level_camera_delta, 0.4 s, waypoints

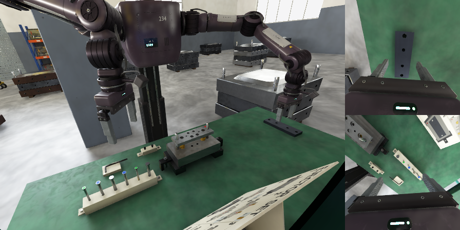R -163 235 402, -1 100 0, -26 0 -97, 110. L 548 415 716, 0 100 0, -92 0 -39, 78. Base. Camera 481, -3 45 89, 100 7 0

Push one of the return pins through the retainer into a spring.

R532568508499442499439 L500500500 B500500500
